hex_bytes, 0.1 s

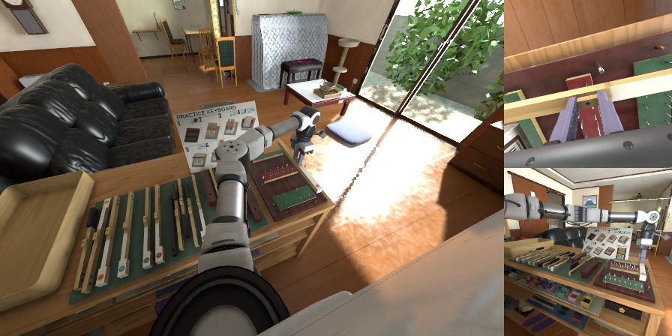R 218 548 587, 1 100 0, 36 0 -93, 28. Base. Camera 665, 0 72 69, 100 0 0

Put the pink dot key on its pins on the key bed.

8057FA8188008007F1FF4800800800
